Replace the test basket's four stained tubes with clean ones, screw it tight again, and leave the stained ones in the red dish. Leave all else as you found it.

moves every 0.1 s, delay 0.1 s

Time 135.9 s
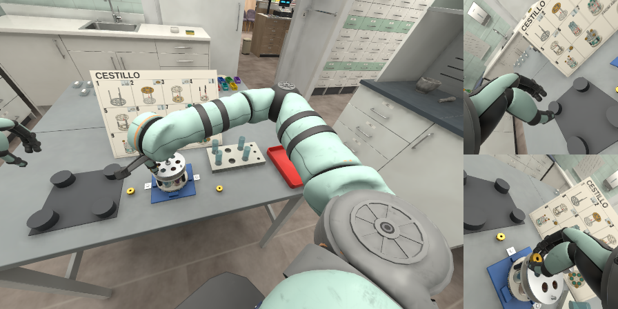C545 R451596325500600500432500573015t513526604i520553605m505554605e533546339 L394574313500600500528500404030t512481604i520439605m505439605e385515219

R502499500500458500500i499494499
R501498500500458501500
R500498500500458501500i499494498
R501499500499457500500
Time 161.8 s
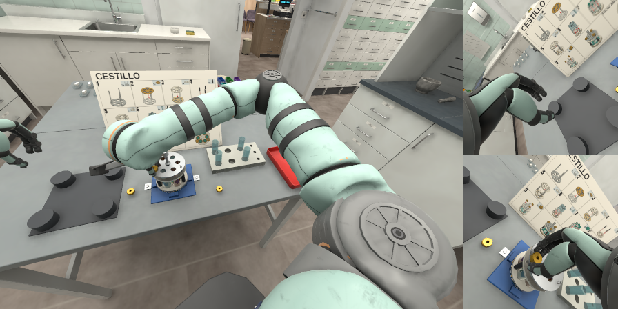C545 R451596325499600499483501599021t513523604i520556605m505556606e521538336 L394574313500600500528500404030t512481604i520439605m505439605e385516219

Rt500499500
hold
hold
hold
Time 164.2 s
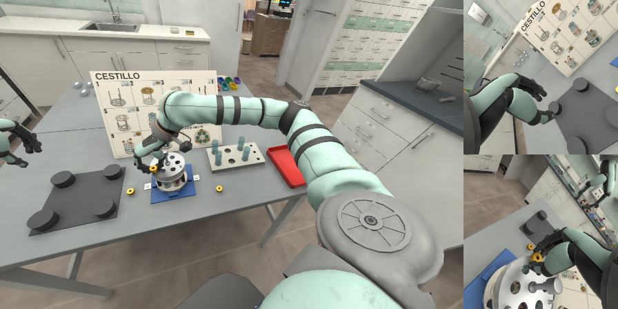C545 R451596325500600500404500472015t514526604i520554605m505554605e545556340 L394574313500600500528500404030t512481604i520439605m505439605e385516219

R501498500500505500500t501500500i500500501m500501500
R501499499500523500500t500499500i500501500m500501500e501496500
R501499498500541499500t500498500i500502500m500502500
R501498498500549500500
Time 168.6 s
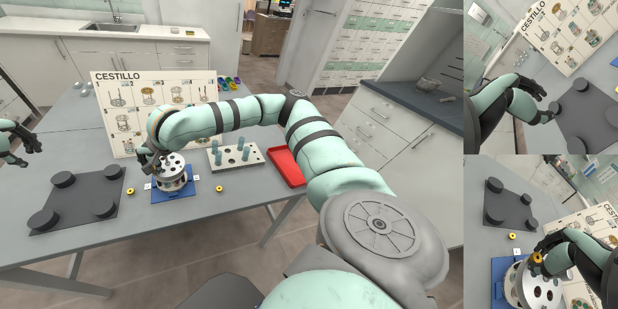C545 R451596325500600499419501559020t514524604i520556605m505556606e539549340 L394574313500600500528500404030t512481604i520439605m505439605e385516219

R500498499500551499500
R500498498501550499500
R500498498501547499500
R501498499501530499500
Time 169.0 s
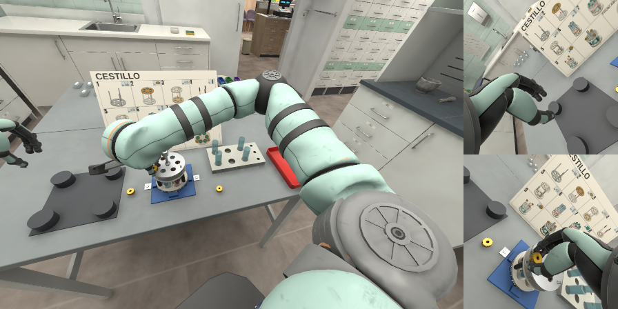C545 R451596325499600499483501599020t514523604i520556605m505556606e521538336 L394574313500600500528500404030t512481604i520439605m505439605e385516219

hold
hold
R502498499
Rt499502500i500497500m500496499
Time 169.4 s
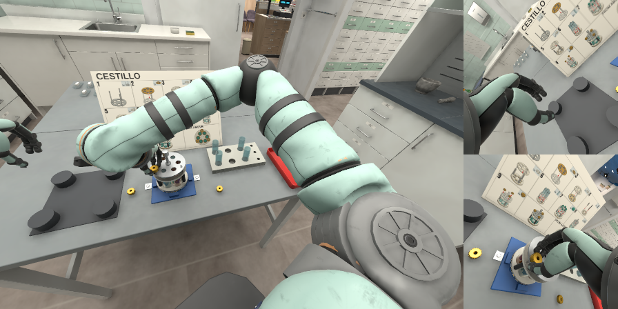C545 R451596325499600500509500600020t514523604i520556605m505556606e514532332 L394574313500600500528500404030t512481604i520439605m505439605e385516219

Ri500499500m500498499
Rt500506498i499497499m500497498
Rt501510497i499496498m500495498
R501499499500496500500t501510497i499495498
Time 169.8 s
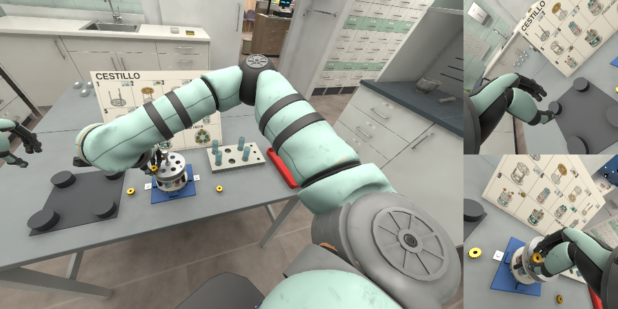C545 R451596325500600500509500600017t513525604i520554605m505554605e514532332 L394574313500600500528500404030t512481604i520439605m505439605e385516219

R501499499500478500500
R502498499500459500500t500505499i500498500m500496499
R502498500500451500500t500505499
R502499500500449500500t500506498i500496499m500495498
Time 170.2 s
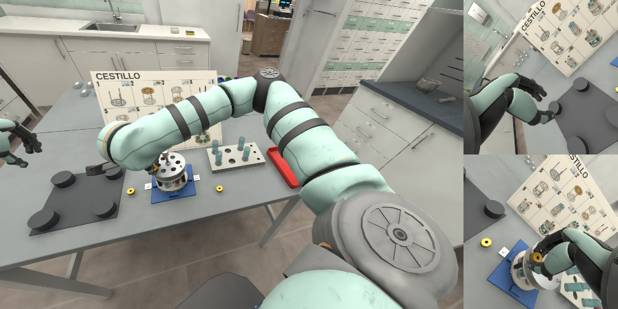C545 R451596325501600500468501595016t514526604i520554605m505554605e522538336 L394574313500600500528500404030t512481604i520439605m505439605e385516219

R501499500500449501500t500508498
R501499500500449501500
R501499500500449501500
R501499500499449501500t499508498i499496499
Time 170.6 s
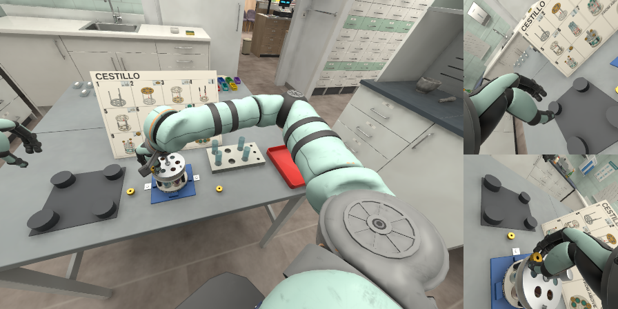C545 R451596325501600500411501545015t514526604i520554605m505553605e540550340 L394574313500600500528500404030t512481604i520439605m505439605e385516219

R501498500499449501500e512515500
R500498500499453501500
R500498499499471501500
R500498499499489501500
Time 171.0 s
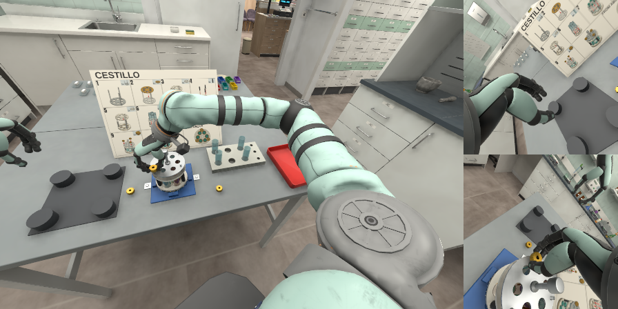C545 R451595325500600500403500476015t514526604i520554605m505553605e546555340 L394574313500600500528500404030t512481604i520439605m505439605e385515219

hold
hold
R500498499500502500500t499506498i499497499m500497499
R500498499500506500500t500502500i500499500m500499500
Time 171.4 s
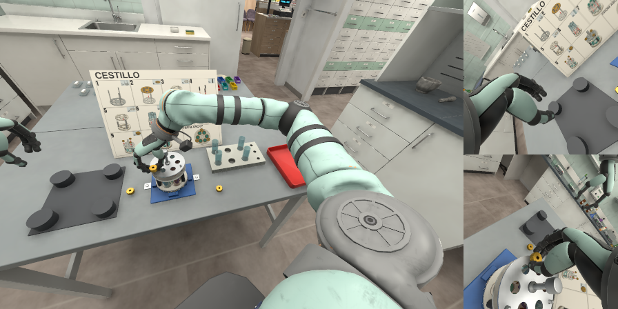C545 R451595325500600499404500472015t514526604i520554605m505554605e545557340 L394574313500600500528500404030t512481604i520439605m505439605e385515219

R501499499500523499500t500499500i500501500m500501500
R501499499500541499500t500499500i500502500m500501500
R501499498501548500500t500499500m500501500
R501498498501550500500
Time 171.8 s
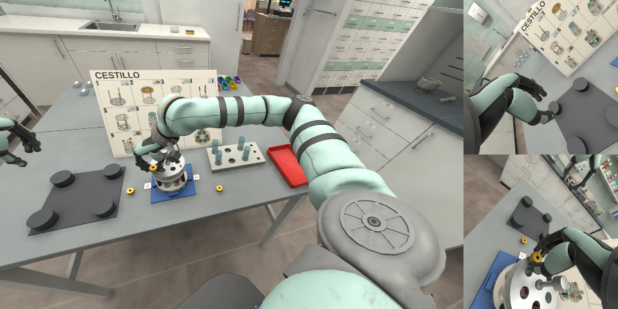C545 R451596325501600500401501515019t514524604i520556605m505555605e546553340 L394574313500600500528500404030t512481604i520439605m505439605e385515219

R500498498500551501500
R499498498500551501500
R500498498500551500500m500500499
R500498498501550499500i500499500
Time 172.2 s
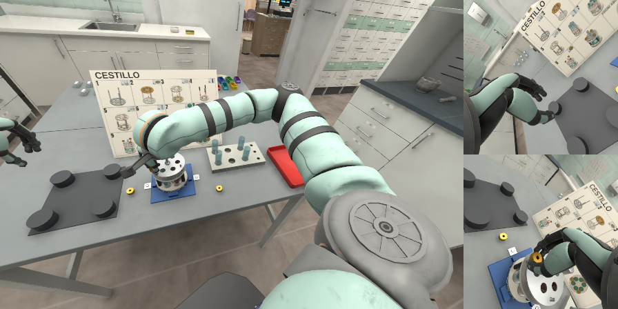C545 R451596325499600499440501580019t514524604i520556605m505556605e535546339 L394574313500600500528500404030t512481604i520439605m505439605e385515219

R500498499501550498500
R500498499501547499500
R501498499501530499500
R501498499
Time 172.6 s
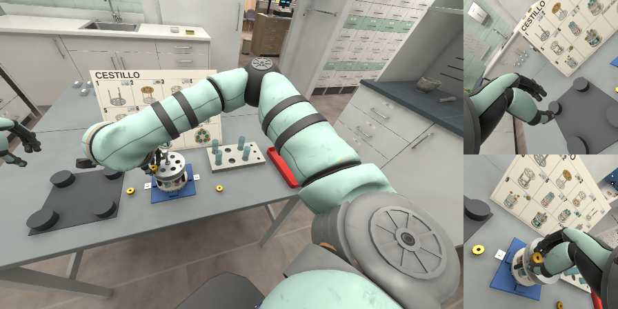C545 R451596325499600500505500600019t514524604i520555605m505556604e517533333 L394574313500600500528500404030t512481604i520439605m505439605e385515219

hold
hold
Rt499502500i500498500m500499501
Rt499504500i500496500m500497501
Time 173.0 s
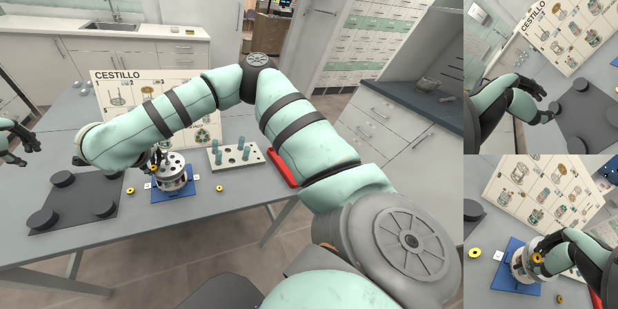C545 R451595325500600500509500600019t514524604i520555605m505556604e514531332 L394574313500600500528500404030t512481604i520439605m505439605e385515219

Rt499500500m500496501
R501498499500496500500t499502500i499500500m500500499
R501499499500478500500t500506498i499498499m500499498
R502499499499459500500t500510497i499496499m500497498
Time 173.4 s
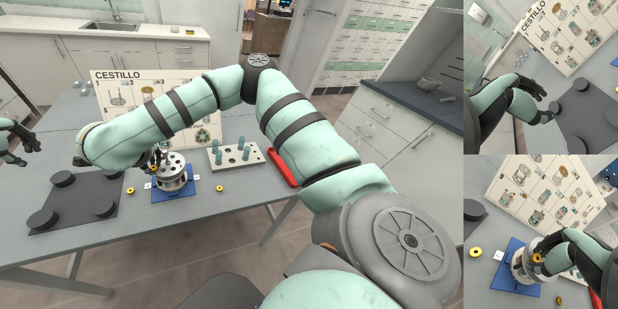C545 R451595325500600500502500600018t513524605i520554605m505555605e515531332 L394574313500600500528500404030t512481604i520439605m505439605e385515219

R503498500500451500500t500510497i500495499m500495499
R503498500500449501500
R502499500500448501500m500495498
R502499501500449501500
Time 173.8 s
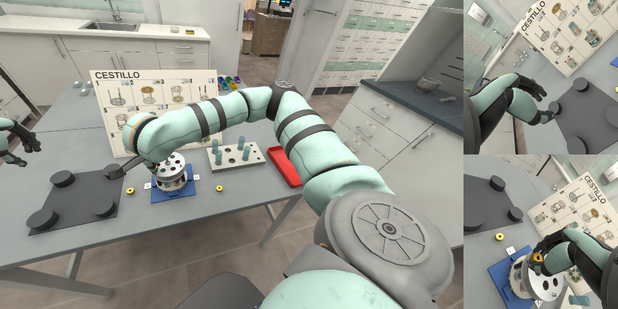C545 R451595325501600499434501575015t514526604i520553605m505555605e531545339 L394574313500600500528500404030t512481604i520439605m505439605e385515219

R501499501500449501500
R501499501500449501500
R501498501500449501500e511516499
R500498500499452501500
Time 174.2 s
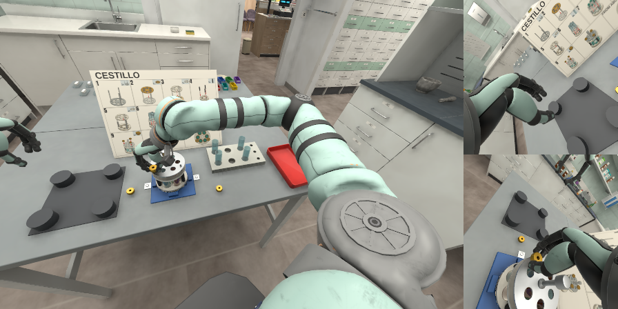C545 R451596325501600500400501508015t514526604i520553605m505554604e545552340 L394574313500600500528500404030t512481604i520439605m505439605e385515219

R500498500499470501500
hold
hold
hold
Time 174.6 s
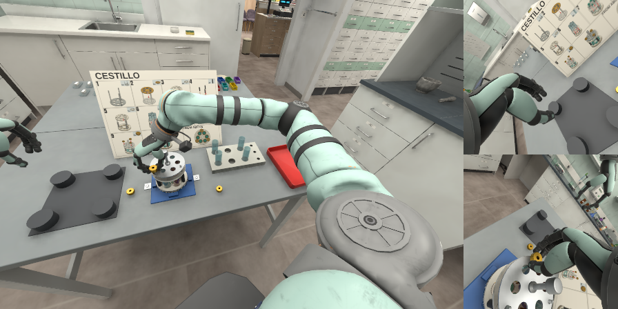C545 R451596325500600500404500472015t515526604i520553605m505554604e545557340 L394574313500600500528500404030t512481604i520439605m505439605e385515219

Rt499505499i499498499m500498500
R500499499500505500500t501500500i500499500m500499500
R500499499500523500500t500499500i500501500m500501500
R501499499500541500500t500499500i500502500m500502500
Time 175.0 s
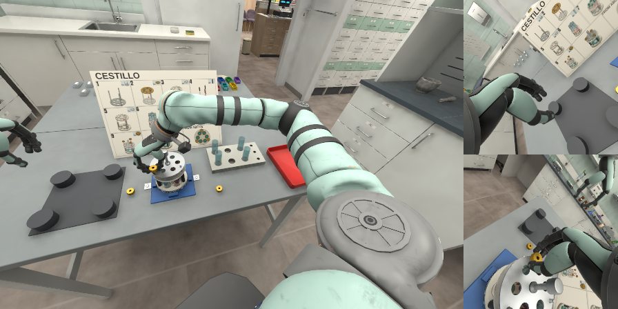C545 R451596325500600500402500480017t515525604i520554605m505555605e545556340 L394574313500600500528500404030t512481604i520439605m505439605e385515219

R501498498500549500500t499499500i500502500
R501498498500550500500t500499500
R500498499500551500500
R500498499500551500500
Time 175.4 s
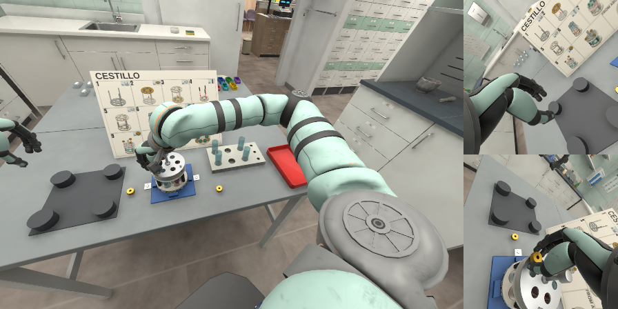C545 R451596325500600499414501551020t515524604i521556606m505557605e543550340 L394574313500600500528500404030t512481604i520439605m505439605e385515219

R499498498501551500500t500499500i500501500
R500499498501550499500t499499500m500499500
R500498498501550499500
R500498498501547499500t499499500
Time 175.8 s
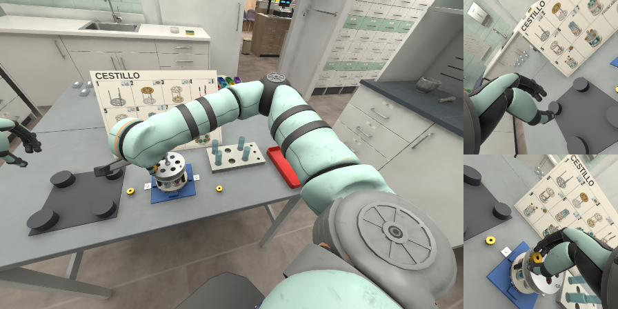C545 R451596325499600499473501596021t514523604i521557606m505556605e526541337 L394574313500600500528500404030t512481604i520439605m505439605e385515219

R501498499501530499500m500501500
Rt499499500
R502498499500502499500
hold
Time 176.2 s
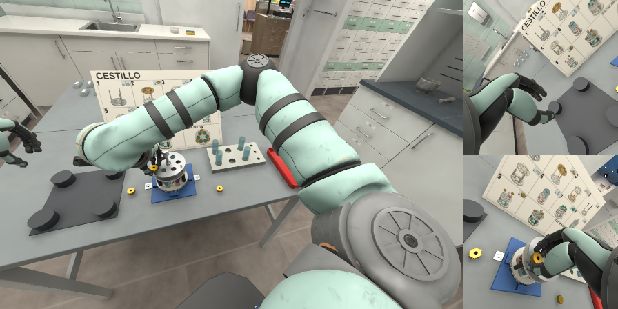C545 R451596325499600500509500600022t513522604i521557606m505557605e514532332 L394574313500600500528500404030t512481604i520439605m505439605e385515219

hold
Rt499503500i499496500m500498500
R501499499500499500500t500505500i499494500m500496500
Ri500495500m500496500
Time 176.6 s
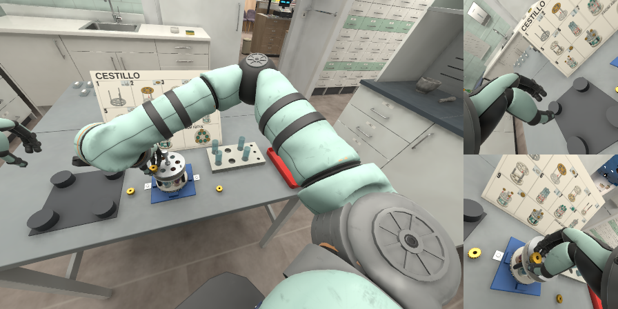C545 R451596325500600500509500600019t513523604i520555606m505556605e514531332 L394574313500600500528500404030t512481604i520439605m505439605e385515219

R501498499500496500500t500501500i500498499m501500500
R501499499500478500500t500505498i499497498m500499499
R501499499499459500500t501509497i499495498m500497498
R502499500500451500500t501510497i499494498m499495498
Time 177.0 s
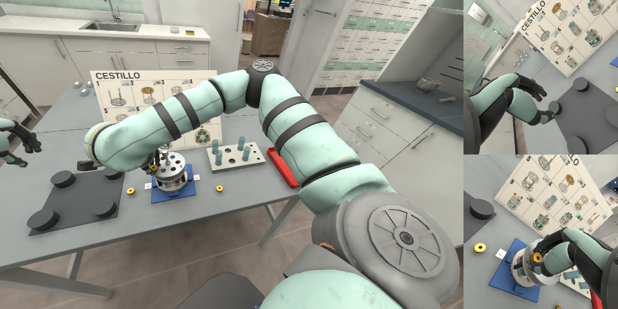C545 R451596325500600500486500599016t513526604i520554605m505555605e517534334 L394574313500600500528500404030t512481604i520439605m505439605e385515219

R503499500500449501500t500508498
R503498500500449501500i499495499
R502498500500449501500
R501499501500449501500
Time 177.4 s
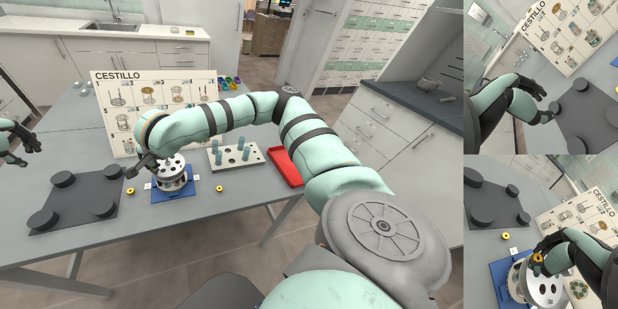C545 R451596325501600499421501562015t514526604i520553605m505554605e536548340 L394574313500600500528500404030t512481604i520439605m505439605e385515219

R501499501500449501500
R501499501500449501500e511516499
R500498501500452501500t498509498
R500498500499470501500
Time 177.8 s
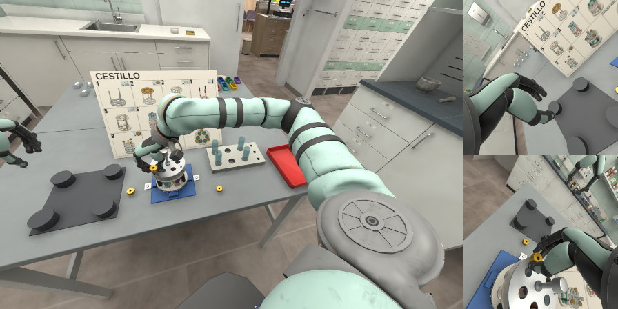C545 R451596325501600500401501490015t514526604i520553605m505554605e546555340 L394574313500600500528500404030t512481604i520439605m505439605e385516219

hold
hold
R500498500500500501500
hold
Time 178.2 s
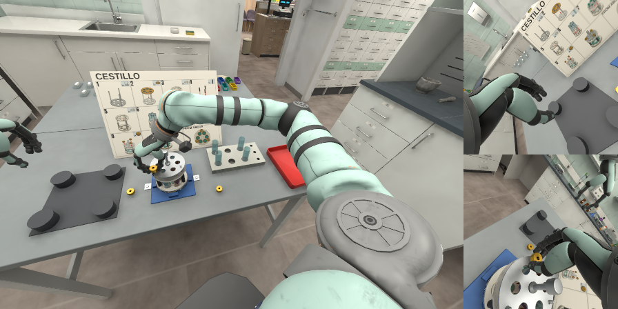C545 R451596325500600500404500472015t514526605i520553605m505554605e545557340 L394574313500600500528500404030t512481604i520439605m505439605e385516219

hold
R501499499500501500500t498507498i500496499m501497499
R501499499500505499500t499502500i500499500m500499500
R500499500500523499500t500499500i500501500m500501500
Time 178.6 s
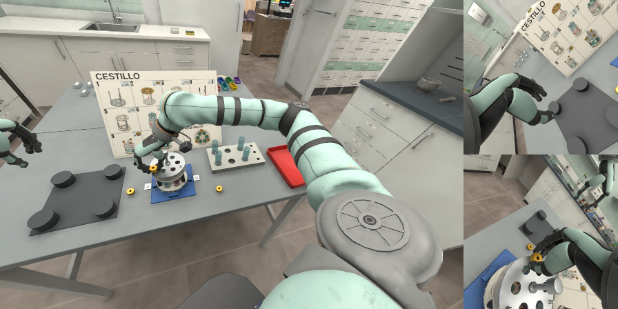C545 R451596325500600500403500474015t513526605i520553605m505554605e545557340 L394574313500600500528500404030t512481604i520439605m505439605e385516219

R500499499500541500500t500499500i500501500
R501498498500548500500t500498500i499502500m500502500
R501498498500550500500
R500498498501551500500m500502500
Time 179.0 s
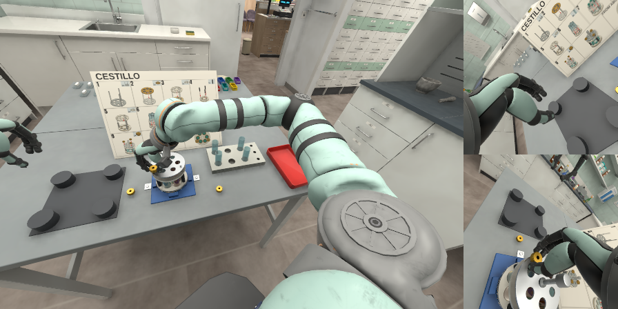C545 R451596325501600499406501533020t513524605i520556606m505556605e545552340 L394574313500600500528500404030t512481604i520439605m505439605e385516219

R500498498501551500500m500501500
R500498498500551500500m500499500
R500498499500551499500m500498500
R500498498501550499500t500499500
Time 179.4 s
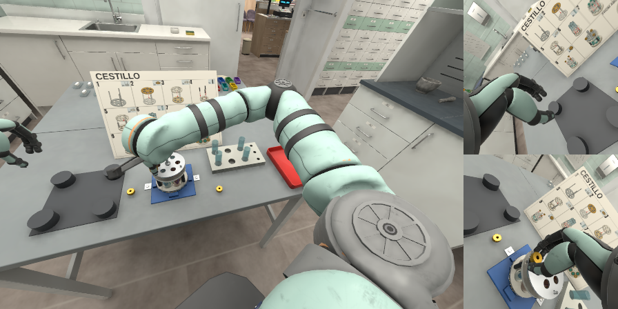C545 R451596325499600498456501590021t513523605i519556606m505557605e531544339 L394574313500600500528500404030t512481604i520439605m505439605e385516219

R500498498501547499500m500499500
R501498499501529499500i501500500m500501500
R501498499501510499500
R502498499500502499500
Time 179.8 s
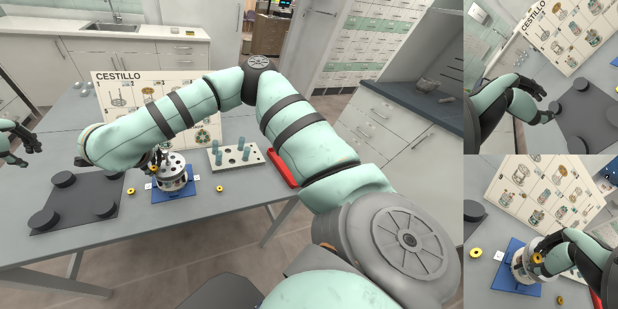C545 R451596325499600500509500600021t513522605i520556606m505556605e515532333 L394574313500600500528500404030t512481604i520439605m505439605e385516219

hold
hold
Rt500504500i500496500m501498501
Rt500505500i500495500m501496501
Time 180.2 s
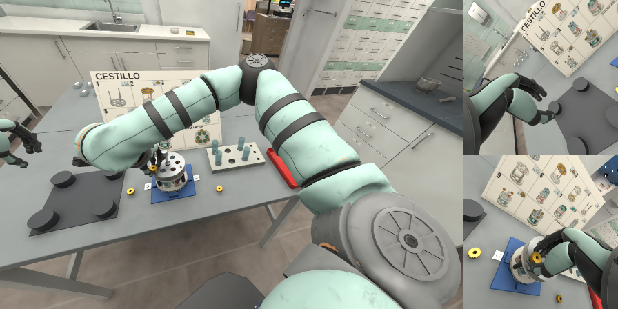C545 R451596325500600500509500600021t513522605i520556606m505557605e514532332 L394574313500600500528500404030t512481604i520439605m505439605e385516219

R501499499500499500500m500495500
R501499499500495500500t500504499i499497499m500499499
R501499499500478500500t500508497i499496498m500498498
R501499499500459500500t500510497i499494498m500497498
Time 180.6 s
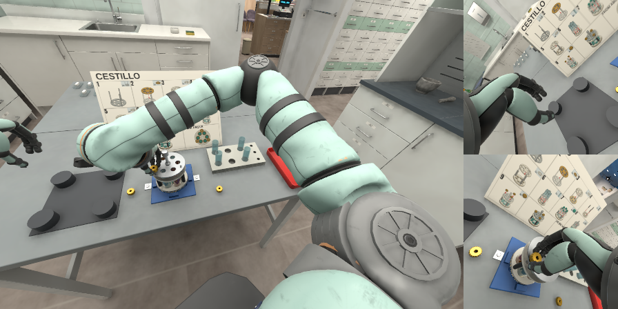C545 R451596325500600500501500600016t513525605i520554606m505555606e515532332 L394574313500600500528500404030t512481604i520439605m505439605e385516219

R502499500500451500500m500495498
R502499500500450501500t501509497
R501499500500449501500
R501499500500449500500e539527505
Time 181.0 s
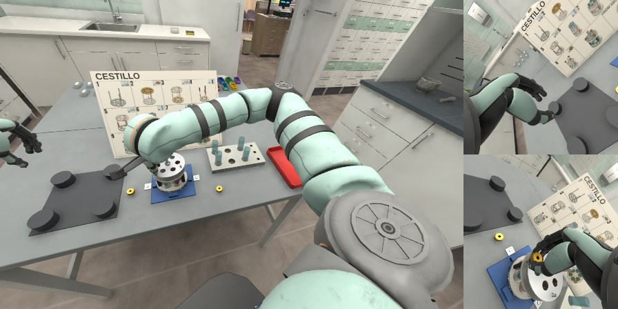C545 R451596325501600500434501575015t513526604i520553606m506554605e531546339 L394574313500600500528500404030t512481604i520439605m505439605e385516219

R501499499499449500500
R501499500499449501500
R501498500499450501500
R501498500499454501500
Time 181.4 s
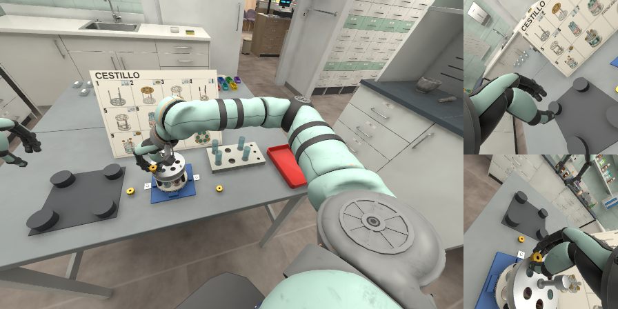C545 R451596325501600501400501507015t513526604i521554606m506554605e545554340 L394574313500600500528500404030t512481604i520439605m505439605e385515219

R500498499499471501500
R500498499499489501500
R500498499
hold
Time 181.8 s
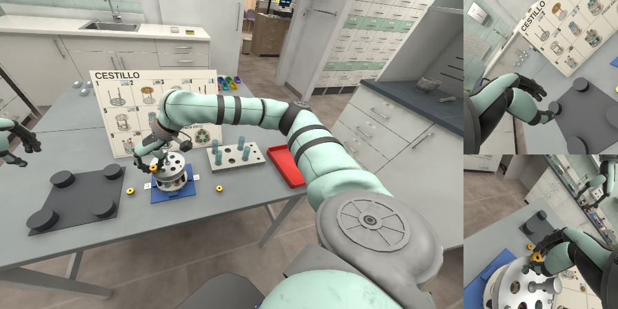C545 R451595325500600500404500472015t514526604i521554606m506554605e546557340 L394574313500600500528500404030t512481604i520439605m505439605e385515219

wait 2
R500498499500501500500t500505499i499497499m500498499
R500498499500506500500t500501500i500501500m500500501
R501499499500523499500t500499500m500501500
R501499499500541499500t500499500i500502500m500502500
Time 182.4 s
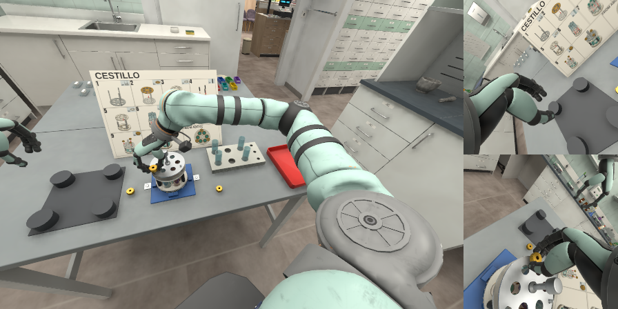C545 R451595325500600500403500476016t513525604i520554606m506554605e546556340 L394574313500600500528500404030t512481604i520439605m505439605e385515219

R500498498500549500500t500498500i500502500m500502500
R500498498500550500500m500502500
R500499498500550500500m500501500
R500499498501551500500i500501500
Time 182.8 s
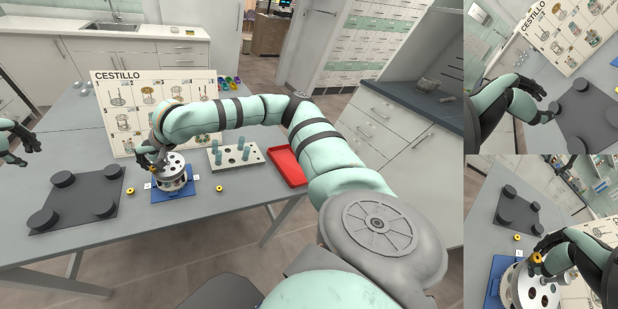C545 R451596325501600499409501542021t513523604i521557606m506557605e543550340 L394574313500600500528500404030t512481604i520439605m505439605e385515219

R500498498501551500500t500499500
R500498498501551499500
R500498498501551499500
R500497499501547499500i499499500
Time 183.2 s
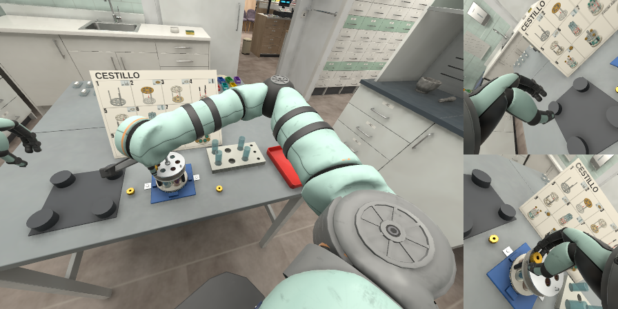C545 R451596325499600499465501594022t513523604i521557606m506557605e526541337 L394574313500600500528500404030t512481604i520439605m505439605e385515219

R501497499501529499500
R501498499500510499500
hold
hold
